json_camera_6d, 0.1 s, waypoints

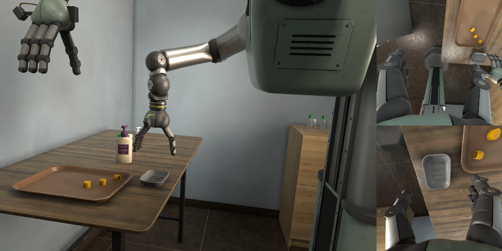R -120 85 962, -8 97 24, -98 -13 18, 121, tips 0 -69 145, 23 70 147, 0 70 147, -23 70 147. L -303 -135 605, -5 98 17, 18 -16 97, 126, tips 0 76 145, 23 -74 147, 0 -74 147, -23 -74 147. Camera 384, 5 -98 -17
{"right": {"position": [-0.120, 0.085, 0.962], "rotation": [-0.207, 0.218, -0.954, -0.975, -0.126, 0.183], "gripper": 0.121, "thumb": [0.000, -0.069, 0.145], "index": [0.023, 0.070, 0.147], "middle": [0.000, 0.070, 0.147], "ring": [-0.023, 0.070, 0.147]}, "left": {"position": [-0.303, -0.135, 0.605], "rotation": [-0.983, -0.077, 0.169, 0.179, -0.158, 0.971], "gripper": 0.126, "thumb": [0.000, 0.076, 0.145], "index": [0.023, -0.074, 0.147], "middle": [0.000, -0.074, 0.147], "ring": [-0.023, -0.074, 0.147]}}

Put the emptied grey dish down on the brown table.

{"right": {"position": [-0.120, 0.073, 0.960], "rotation": [-0.205, 0.213, -0.955, -0.976, -0.122, 0.183], "gripper": 0.126, "thumb": [0.000, -0.076, 0.145], "index": [0.023, 0.073, 0.147], "middle": [0.000, 0.073, 0.147], "ring": [-0.023, 0.074, 0.147]}, "left": {"position": [-0.303, -0.134, 0.605], "rotation": [-0.983, -0.078, 0.168, 0.179, -0.159, 0.971], "gripper": 0.126, "thumb": [0.000, 0.076, 0.145], "index": [0.023, -0.074, 0.147], "middle": [0.000, -0.074, 0.147], "ring": [-0.023, -0.074, 0.147]}}
